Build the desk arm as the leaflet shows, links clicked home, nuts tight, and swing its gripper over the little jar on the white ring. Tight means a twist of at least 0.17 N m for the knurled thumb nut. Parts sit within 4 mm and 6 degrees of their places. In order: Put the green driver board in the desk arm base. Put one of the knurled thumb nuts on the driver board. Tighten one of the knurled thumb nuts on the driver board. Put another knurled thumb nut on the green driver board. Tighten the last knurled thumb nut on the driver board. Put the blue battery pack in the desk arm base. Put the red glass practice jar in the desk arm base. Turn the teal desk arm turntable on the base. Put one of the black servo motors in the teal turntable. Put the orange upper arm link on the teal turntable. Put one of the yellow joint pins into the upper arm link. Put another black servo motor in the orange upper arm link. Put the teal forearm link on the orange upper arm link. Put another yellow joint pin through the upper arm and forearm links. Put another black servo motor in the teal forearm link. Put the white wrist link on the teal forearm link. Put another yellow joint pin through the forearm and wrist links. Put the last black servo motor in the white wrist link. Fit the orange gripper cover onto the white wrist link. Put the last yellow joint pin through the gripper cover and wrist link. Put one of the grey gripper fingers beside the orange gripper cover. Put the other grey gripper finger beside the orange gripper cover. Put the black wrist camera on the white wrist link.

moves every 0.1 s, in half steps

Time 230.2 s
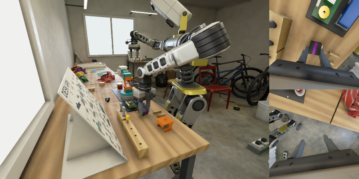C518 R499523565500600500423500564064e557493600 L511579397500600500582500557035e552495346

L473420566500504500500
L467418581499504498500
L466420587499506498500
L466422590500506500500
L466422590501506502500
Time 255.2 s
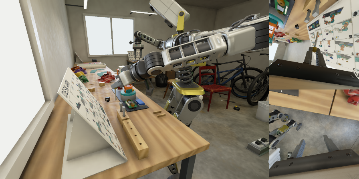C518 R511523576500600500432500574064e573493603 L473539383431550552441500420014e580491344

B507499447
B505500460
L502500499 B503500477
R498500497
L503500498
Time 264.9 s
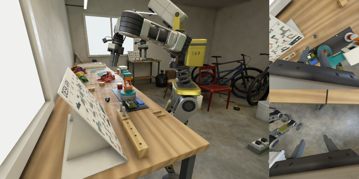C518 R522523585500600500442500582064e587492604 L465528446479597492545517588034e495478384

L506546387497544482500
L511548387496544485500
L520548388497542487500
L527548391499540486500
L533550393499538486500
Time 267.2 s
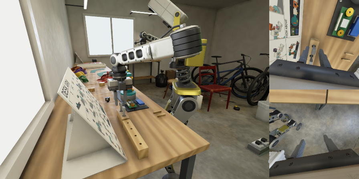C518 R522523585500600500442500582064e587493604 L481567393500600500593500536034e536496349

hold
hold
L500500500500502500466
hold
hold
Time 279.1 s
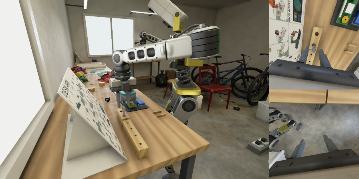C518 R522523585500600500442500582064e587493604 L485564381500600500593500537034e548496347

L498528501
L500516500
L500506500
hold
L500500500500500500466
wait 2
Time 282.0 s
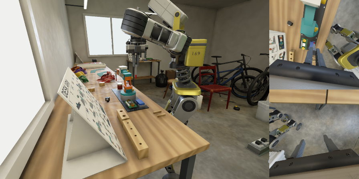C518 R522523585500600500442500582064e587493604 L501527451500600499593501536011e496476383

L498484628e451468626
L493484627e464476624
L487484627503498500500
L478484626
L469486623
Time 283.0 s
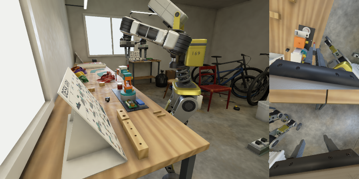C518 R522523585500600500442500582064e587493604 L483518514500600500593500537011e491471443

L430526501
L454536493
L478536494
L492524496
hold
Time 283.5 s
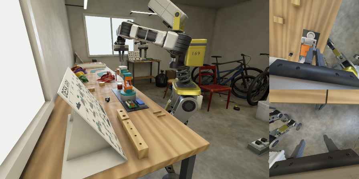C518 R522523585500600500442500582064e587493604 L473526514500600500593500537011e490476443

hold
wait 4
L500502500
L503504500
L503508500
L500510500
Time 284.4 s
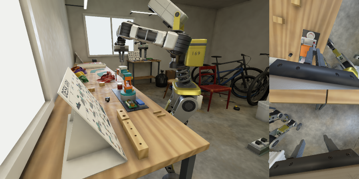C518 R522523585500600500442500582064e587493604 L473527514500600500593500537011e489476443

L500510500
L500510500
L500512500
L500512500
L500512500
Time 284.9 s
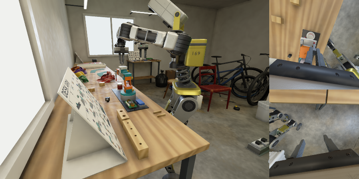C518 R522523585500600500442500582064e587493604 L473530514500600500593500537011e489477443

L500512500
L500512500
L500510500
L500510500
L500512500
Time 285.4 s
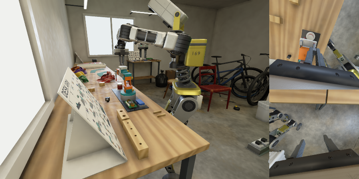C518 R522523585500600500442500582064e587493604 L473533514500600500593500537011e489479443

L500512500
L500510500
L500510500
L500512500
L500512500
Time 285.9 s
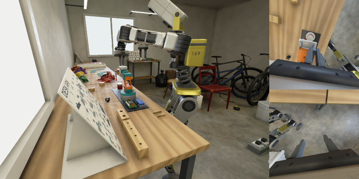C518 R522523585500600500442500582064e587493604 L473537514500600500593500537011e488480443

L500512500
L500512500
L500512500
L500510500
L500510500
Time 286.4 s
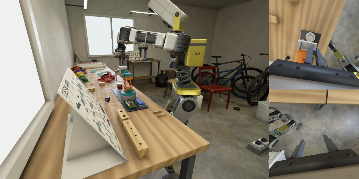C518 R522523585500600500442500582064e587493604 L473540514500600500593500537011e488482443

L500512500
L500512500
L500512500
L500510500
L500510500
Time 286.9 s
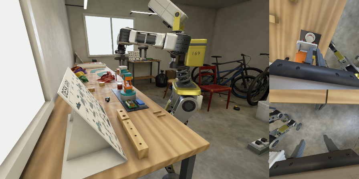C518 R522523585500600500442500582064e587493604 L473543514500600500593500537011e488484443

L500512500
L500512500
L500512500
L500512500
L500510500
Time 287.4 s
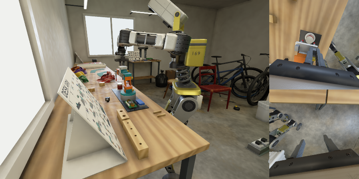C518 R522523585500600500442500582064e587493604 L473546514500600500593500537011e487485443

L500508500
hold
hold
L500502500499500498514
L500502500499500498512
L500500500500500500500
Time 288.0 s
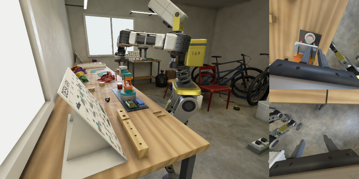C518 R522523585500600500442500582064e587493604 L473547514500600500593500537023e488486443

hold
L500494500
L497474500500494500500
L490452497500484500500
L467440483500464500500
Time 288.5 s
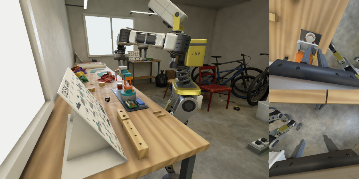C518 R522523585500600500442500582064e587493604 L472541513500600500591500542023e488483443

L439440467500442500500
L420456449500424500500
L416478434500412500527
L424498422500408500500
L437514419500408500500
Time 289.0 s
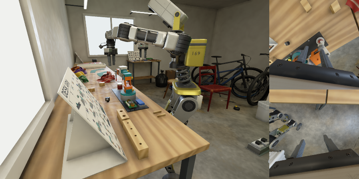C518 R522523585500600500442500582064e587493604 L452532498500600500540500592051e486479435

L452528418498408501500e493500442
L463536417498408501500
L477542414500408500500
L488550413500408500500
L499556414498408501500
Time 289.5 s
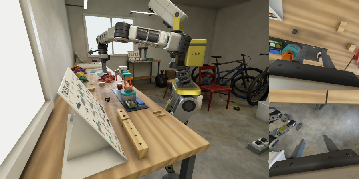C518 R522523585500600500442500582064e587493604 L443542475500600500455500589050e485481417

L509562417500408500500
L519568414500408500500
L527574414500408500500
L533580421500414500500
L536582432500424500500
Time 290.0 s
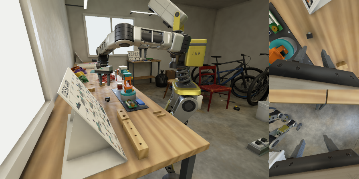C518 R522523585500600500442500582064e587493604 L449562452500600500403500525050e488487395

L527572456499446498500
L514556479499470498500e501516494
L505532494500488500500
hold
L500500500500500500500
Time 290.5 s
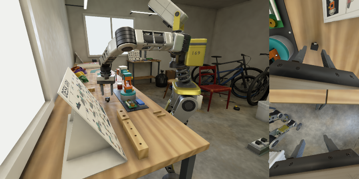C518 R522523585500600500442500582064e587492604 L453574446500600500400500498050e490491391

hold
hold
hold
L500518500
L498536501
L498540501
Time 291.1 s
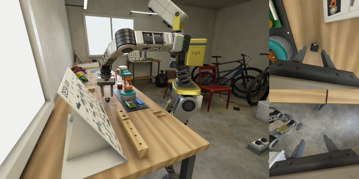C518 R522523585500600500442500582064e587492604 L452578446500600500400500498050e489493392

L498532501
L500520500
hold
hold
L500498500500500500460
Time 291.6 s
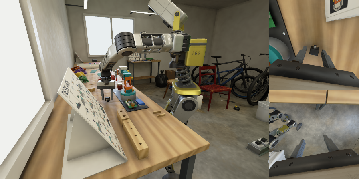C518 R522523585500600500442500582064e587492604 L452583446500600500400500498050e489495393

L500498500500500500460
L498500501500500500464
hold
hold
hold
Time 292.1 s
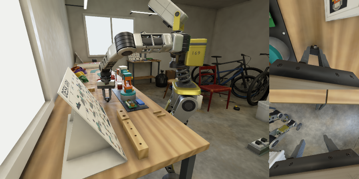C518 R522523585500600500442500582064e587492604 L452583447500600500400500498027e489495394

L501472502500508500500
L504438505500522500500
L505406514500546500500
L510392525500568500500
L511390537500582500500
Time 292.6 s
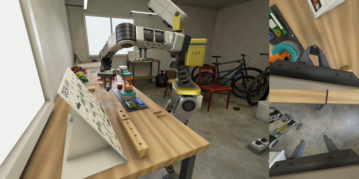C518 R522523585500600500442500582064e587492604 L453564450499600500405499530027e490487391

L514396545499588498500
L516404551499590498500
L519414554500592500500e495460536
L520422558500592500500
L521426560500592500500
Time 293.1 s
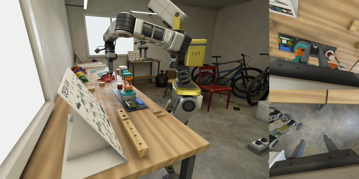C518 R522523585500600500442500581064e587493604 L459537465499600500468500595027e489476399

L521430562500592500500
L522436564500592500500
L524442570500592500500
L524450577500592500500
L527466583500590500500
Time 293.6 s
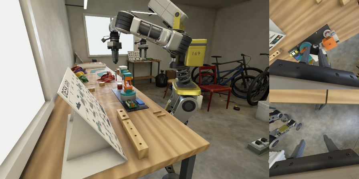C518 R522523585500600500442500582064e587493604 L465521484499600500552500585027e488471414

L529486584500586500500
L526516573500578500500
L520540558500566500500
L510552535502546499500
L504550515502526499500
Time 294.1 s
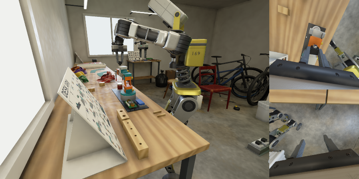C518 R522523585500600500442500581064e587493604 L470528500500600500591500541027e486475429

L502532503501512502500
hold
L500500500500500500500
hold
hold
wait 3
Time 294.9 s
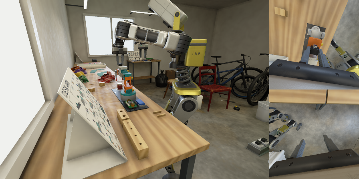C518 R522523585500600500442500582064e587493604 L471531500500600500593500538027e486477429

L498504501
L498508501
L500510500
L500510500
L500512500
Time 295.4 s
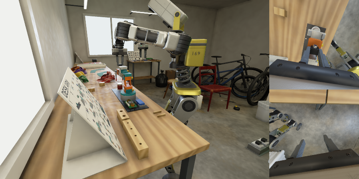C518 R522523585500600500442500582064e587493604 L471533500500600500592500538027e486478429

L500514500
L500512500
L499508498
L500508497
hold
hold
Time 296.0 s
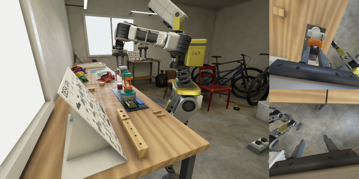C518 R522523585500600500442500582064e587493604 L470534500499600501592500538027e486479429

L500500500500500500500
hold
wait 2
L500500500500500500514
L500500500500500500512
hold
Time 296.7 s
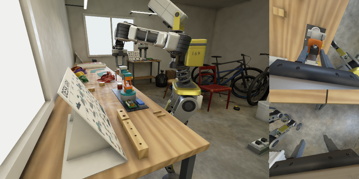C518 R522523585500600500442500582064e587493604 L470534500499600502592500538039e486479429

hold
L500492500497500500500
L500472497
L500454487
L499444463
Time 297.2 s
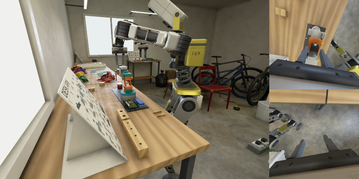C518 R522523585500600500442500582064e587493604 L470529499500600500592500538039e486476428

L501446436
L500454409
L500464389499500498540
L498472380499500498540
L500478379500500500537
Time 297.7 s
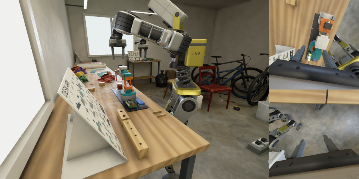C518 R522523585500600500442500582064e587493604 L470517474499600500592500538075e489472405

L500482379
L500486376499500498500
L500490376e549510404
L498494377
L500498379
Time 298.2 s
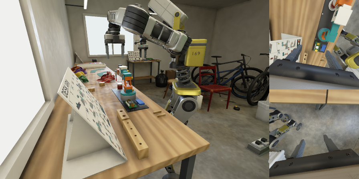C518 R522523585500600500442500582064e587493604 L470513441499600501592500538080e501476377

L499508382
L499522392
L501532413
L500538447
L499536476
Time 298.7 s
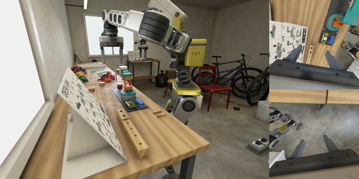C518 R522523585500600500442500582064e587493604 L470520415500600501592500538080e514484361

L500520490
hold
hold
hold
hold
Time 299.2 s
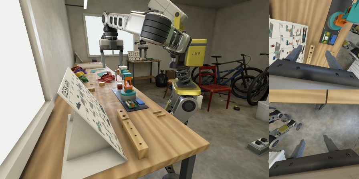C518 R522523585500600500442500582064e587493604 L470522414500600500592500538080e515485360

hold
hold
hold
hold
hold
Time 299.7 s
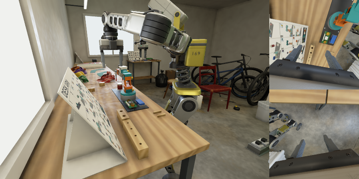C518 R522523585500600500442500582064e587493604 L470522414500600500592500538080e515485360

done
